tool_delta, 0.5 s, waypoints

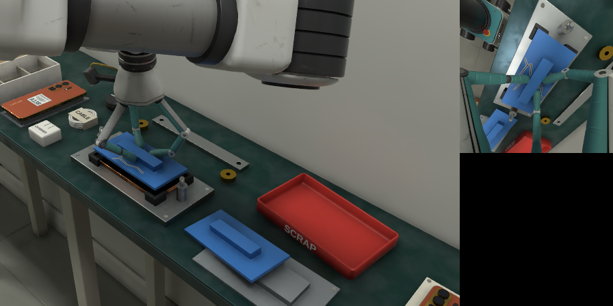R -125 597 780, 0 100 0, 66 0 75, 27, tips 0 -21 167, 16 11 166, -16 11 166. Base. Camera 623, 3 58 81, 100 -6 0

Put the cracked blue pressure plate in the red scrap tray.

R496501481500500500485t500506498i499496499m502495499 B500500500
